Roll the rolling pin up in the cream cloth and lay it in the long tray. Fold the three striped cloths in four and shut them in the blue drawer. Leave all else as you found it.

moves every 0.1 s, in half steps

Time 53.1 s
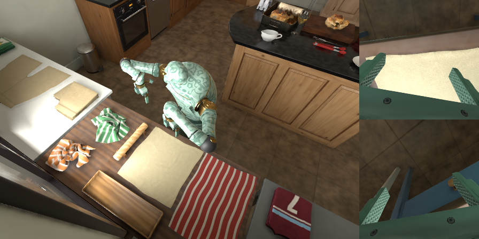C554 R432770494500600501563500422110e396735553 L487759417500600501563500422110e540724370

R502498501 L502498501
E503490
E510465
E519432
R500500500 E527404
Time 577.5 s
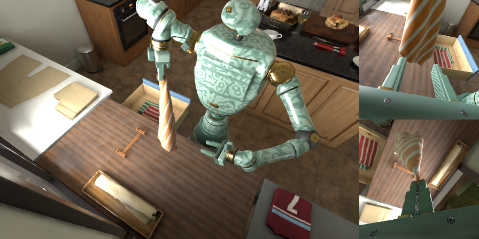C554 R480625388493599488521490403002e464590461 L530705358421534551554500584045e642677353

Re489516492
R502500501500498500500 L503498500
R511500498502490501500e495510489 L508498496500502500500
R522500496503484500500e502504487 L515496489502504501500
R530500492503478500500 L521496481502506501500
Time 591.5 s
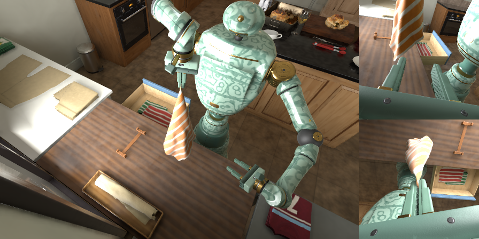C554 R501624378500600501402500521002e482585446 L558699332435526572574500567045e639669349

hold
R501498502500502500500
R501498502
hold
hold
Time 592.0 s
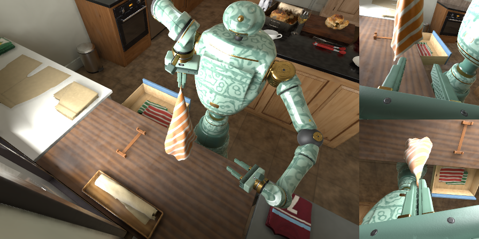C554 R501624378500600501402500521002e482585446 L558699332435526572574500567045e638669349

hold
hold
hold
hold
hold
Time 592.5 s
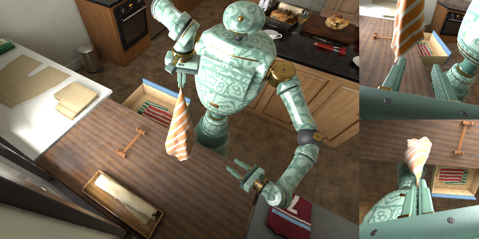C554 R501624378500600501402500521002e482585446 L558699332435526572574500567045e638669349

hold
hold
hold
hold
hold
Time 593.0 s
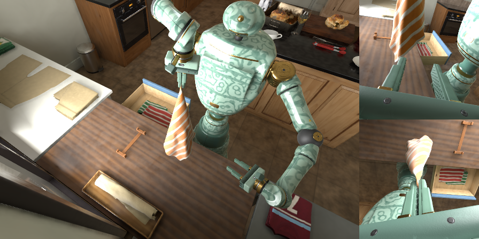C554 R501624378500600501402500521002e482585446 L558699332435526572574500567045e638669349

hold
hold
hold
hold
hold
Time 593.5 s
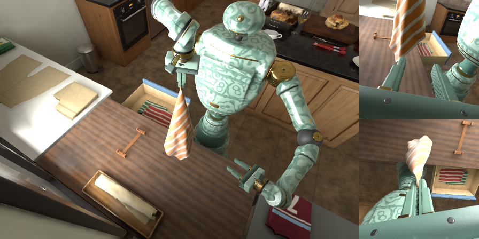C554 R501624378500600501402500521002e482585446 L558699332435526572574500567045e638669349

hold
hold
hold
hold
hold
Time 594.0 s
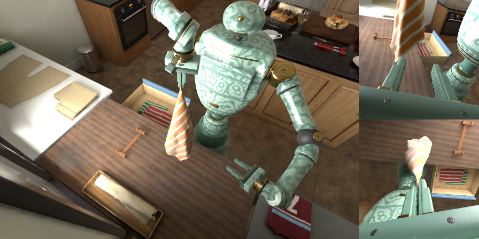C554 R501624378500600501402500521002e482585446 L558699332435526572574500567045e638669349

hold
hold
hold
hold
hold
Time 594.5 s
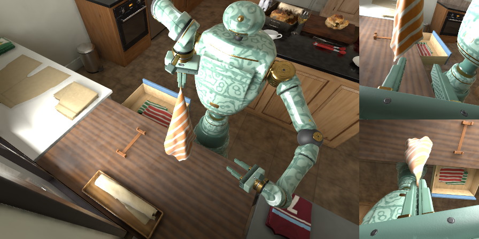C554 R501624378500600501402500521002e482585446 L558699332435526572574500567045e638669349

hold
hold
hold
hold
hold
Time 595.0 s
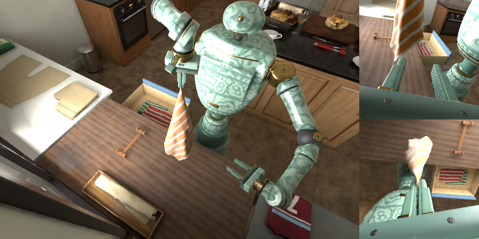C554 R501624378500600501402500521002e482585446 L558699332435526572574500567045e638669349

hold
hold
hold
hold
hold
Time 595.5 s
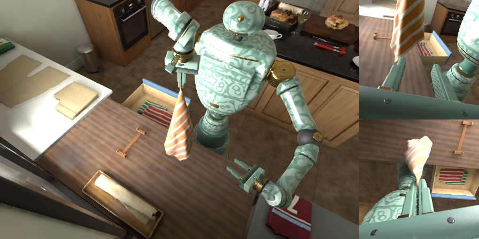C554 R501624378500600501402500521002e482585446 L558699332435526572574500567045e638669349

hold
hold
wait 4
L501502502
L498514510501496502500
L494528520501490502500
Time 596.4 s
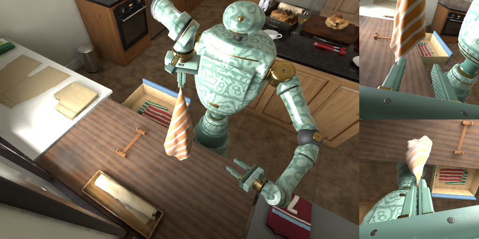C554 R501625378500600501402500521002e482585446 L557702334433525570573500569045e639670349

L490542534502484504500
L489550541502482504503
L484554545503480505500
L480550545503480505500
L476548547503478505500
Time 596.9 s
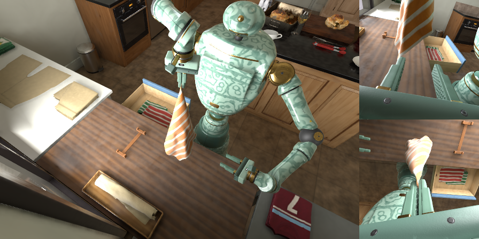C554 R501624378500600501402500521002e482585446 L553715345421521558560501580048e648678356

L474546548504478505503e526524527
L474544548504478505500
L471540550503476505500
L466536550501472506500
L464532549501470506503
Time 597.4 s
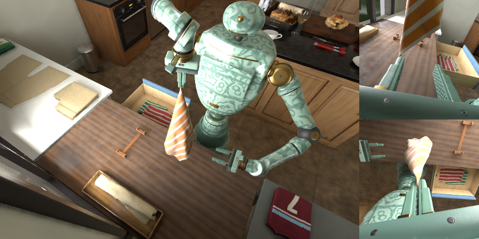C554 R501624378500600501402500521002e482585446 L545727358409515539540500592054e654686365

L459528549501468506500
L457526549501470506500
L457524549502470508500
L456520548502470508500
L466514536500476504500
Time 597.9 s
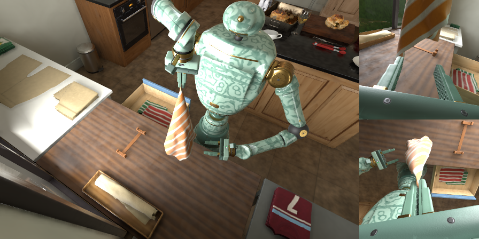C554 R501624378500600501402500521002e482585446 L535733369402510515515500599054e654700379

L477508522499486503503
L488504512501492502500
hold
L500498500500500500500
hold
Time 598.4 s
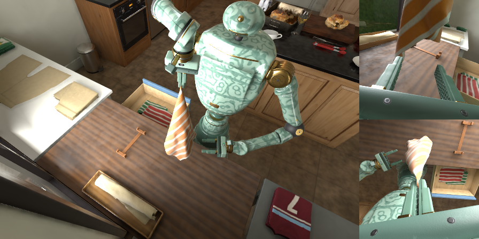C554 R501624378500600501402500521002e482585446 L532734372401509508508500600057e653704384

hold
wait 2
R500490500 L505498493502504508500
R500480500 L509498482503510516497
R503472501 L509496478505514524500
R501468502 L507494477506516530500
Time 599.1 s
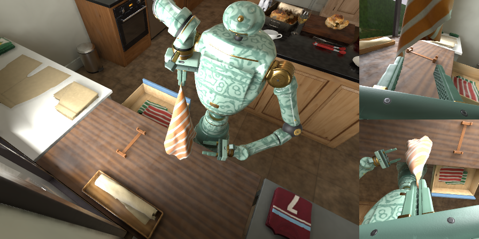C554 R501621378500600501402500521002e484584446 L533734369401498515515499599054e650706385

R501470502498502501500 L504492480505516533500
R500472500 L502492486507516532500
R500472500 L498488492509516533500
R501474502 L493486499511516532497
R501478502 L484482503512514534497
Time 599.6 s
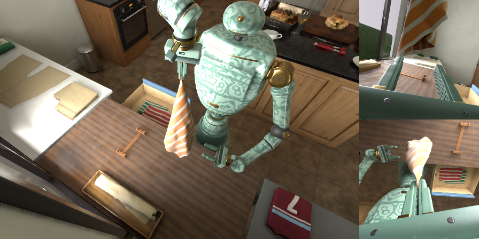C554 R501613378500600500402500522002e489582446 L533731366410467527529499596051e635711384

R501478502 L478480509512512534500
R500480500 L469476515514512533500
R500482500 L466474521513514531500
R501484502 L462470523510512531500
R501486502 L459470522509510529500e398504532
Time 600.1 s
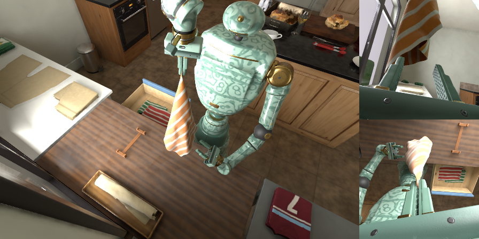C554 R501608378500600500402500522002e492581445 L525725369428438531540500592051e612713384

R499490503 L469476519506508522500e404506553
R499494503 L479488517506506513500e425504552
R501496502 L492498511504504505500e461502530
Le488502512
hold
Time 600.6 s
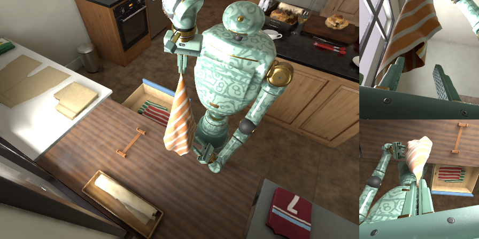C554 R501607378500600500402500522002e494581444 L520722373437429531544500590051e596714394

L500500500
hold
hold
hold
hold
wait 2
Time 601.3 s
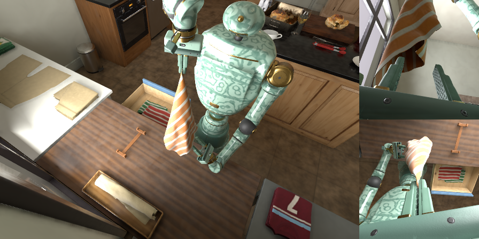C554 R501607378500600500402500522002e494581444 L520722373437429532544500590051e596714393

L494492505
L485484510
L477476513
L474472515502498499500
L471470514
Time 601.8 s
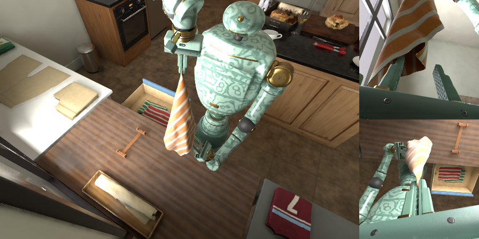C554 R501607378500600500402500522002e494581444 L515717375437429531544500590051e596716398

L471470514
L471468514
L474468515
L474470515499500498500
L473470513
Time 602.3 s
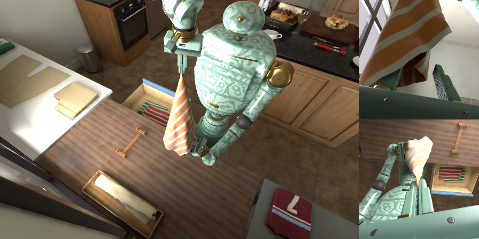C554 R501607378500600500402500522002e494581444 L508709379436429531544499590051e594717404

L478476510e495498504
L486486509e501498497
L495492503e501500497
hold
hold
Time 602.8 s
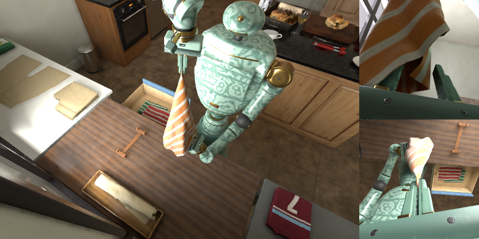C554 R501607378500600500402500522002e493581444 L505705380436430531544499590051e594716404

L501500502
hold
hold
hold
hold
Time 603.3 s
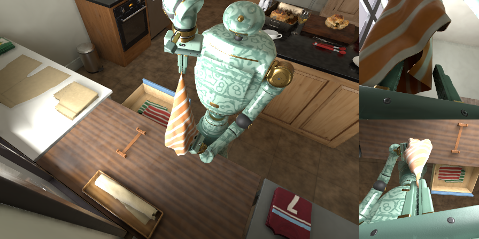C554 R501607378500600500402500522002e493581444 L505705381436430531544499590051e594716404

hold
hold
hold
hold
hold
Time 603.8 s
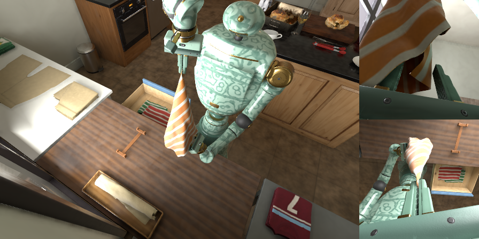C554 R501607378500600500402500522002e493581444 L505705381436430531544499590051e594716404

hold
hold
hold
hold
hold
hold
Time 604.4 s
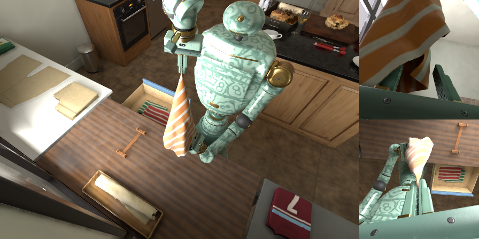C554 R501607378500600500402500522002e493581444 L505705381436430531544499590051e594716404

L500498500501500502497
L500498500499498503487
hold
L501500502500500500490
hold
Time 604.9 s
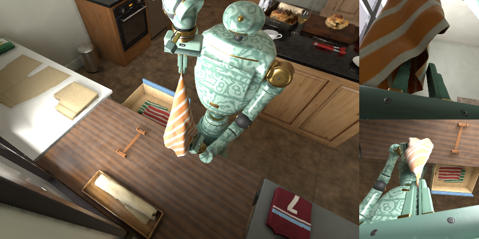C554 R501607378500600500402500522002e493581444 L504705381436429530543500590028e593716404

L503500501500500500491
L504502498
L504504498500500500491
L504504498
L506504499500500500495
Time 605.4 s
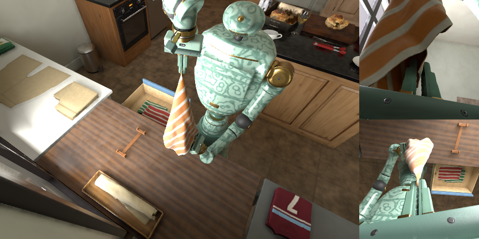C554 R501607378500600500402500522002e493581444 L505706380436429530543500590002e594716404

L506504499500500500495
hold
hold
L500500500
hold
